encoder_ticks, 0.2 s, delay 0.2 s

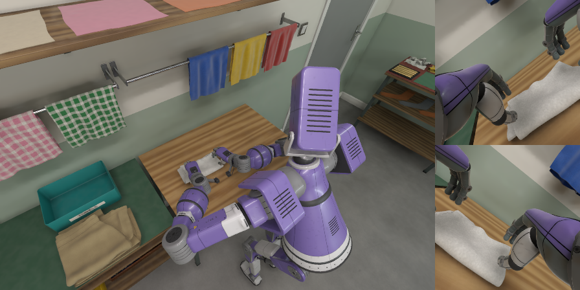R joints 68 14 -80 112 -16 -92 77, 482 70 88, 42 2 -91, 90 4 43, 35, tips 15 22 124, 21 71 125, 4 72 125, -13 73 122. L joints 64 73 -70 125 -5 -40 81, 495 223 88, 42 -9 -90, -88 20 -43, 35, tips 15 -22 124, 21 -72 125, 4 -72 125, -12 -72 122. Torso joints 436. Base. Camera -91 528 1052, 51 -41 -75, -61 -80 2
2827,2205,1141,3320,1868,1000,2924,35,15,22,124,21,71,125,4,72,125,-13,73,122,2771,2874,1248,3473,1988,1589,2970,35,15,-22,124,21,-72,125,4,-72,125,-12,-72,122,436,0,0,2048

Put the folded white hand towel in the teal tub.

2805,2212,1100,3338,1779,991,2951,35,15,22,124,21,71,125,4,72,125,-13,72,122,2689,2894,1274,3495,1822,1591,3088,34,15,-22,125,21,-71,125,4,-71,125,-12,-72,122,436,0,0,2048
